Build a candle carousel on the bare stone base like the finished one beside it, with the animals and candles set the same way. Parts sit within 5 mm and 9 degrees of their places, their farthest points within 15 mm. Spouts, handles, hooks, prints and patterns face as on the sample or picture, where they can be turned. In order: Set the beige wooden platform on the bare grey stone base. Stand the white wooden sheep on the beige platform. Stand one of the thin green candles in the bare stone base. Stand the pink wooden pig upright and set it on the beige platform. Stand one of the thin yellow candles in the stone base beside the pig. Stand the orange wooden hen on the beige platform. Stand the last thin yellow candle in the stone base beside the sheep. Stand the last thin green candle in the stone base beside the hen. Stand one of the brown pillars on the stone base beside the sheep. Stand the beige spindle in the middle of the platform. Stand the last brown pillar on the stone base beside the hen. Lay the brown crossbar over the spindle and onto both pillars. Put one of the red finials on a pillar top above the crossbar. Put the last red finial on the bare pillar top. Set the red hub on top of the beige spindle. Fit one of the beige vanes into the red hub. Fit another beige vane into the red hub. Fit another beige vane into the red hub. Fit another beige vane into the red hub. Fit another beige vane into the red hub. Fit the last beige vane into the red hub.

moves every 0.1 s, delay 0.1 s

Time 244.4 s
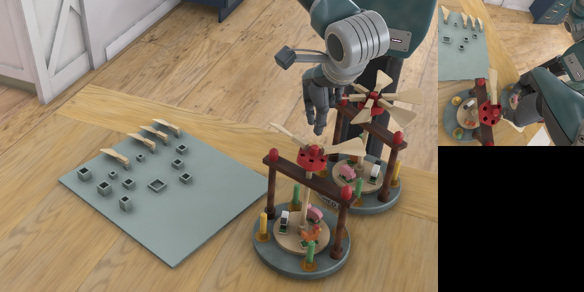C538 R538646453503599489485512598009t515530624i515565625m507543574r490540566l479539560e518584506

R466502541502510499500e465491535
R467504541502511500500e466495536
R467507541502511500500e467499537
R467508541502510499500e469501538
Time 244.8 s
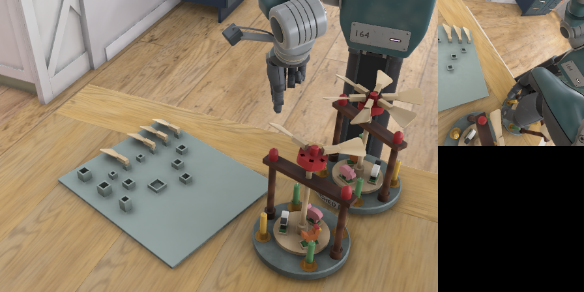C538 R522647471502600491501509600009t515529624i515565625m507543574r490540566l479539560e501580521

R467510541502510499500
R468511540502511499500
R468514540502511499500
R468515540502510499500
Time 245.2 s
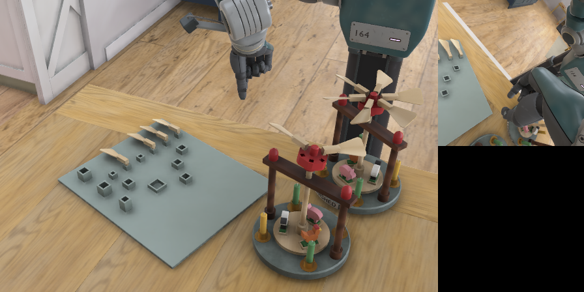C538 R508652489503600492517507598009t515529624i515565625m507543574r490540566l479539560e488582539

R468516540502510499500e474525543
R469518539502511499500e476529544
R469521538501511499500e479534544
R470523537501510500500e484534543
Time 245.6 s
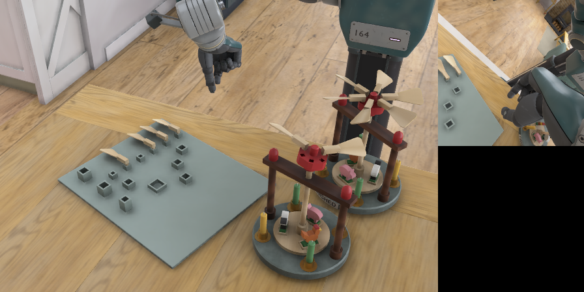C538 R493659506505600494533504594009t515529624i515565625m507543574r490540566l479539560e476592558

R471526537502510500500e488536541
R473528535502510499500e492536539
R474532533501511499500e495538537
R476536531501511499500e499532534
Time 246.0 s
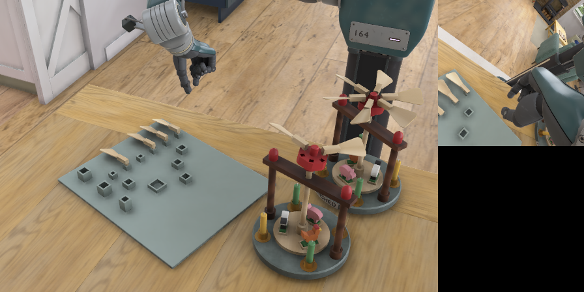C538 R480671522506600495547502588009t515529624i515565625m507543574r490540566l479539560e471608577

R479540528501511499500e501527527
R483543523501510499500e501524519
R488547517501510499500
R493546510500509499500
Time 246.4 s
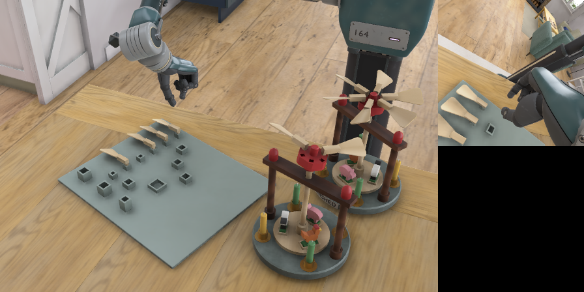C538 R471689534507600496561499579009t515529624i515565625m507543574r490540566l479539560e471621588

R498536504500507499500
R501525501500504499500
R502513500
hold
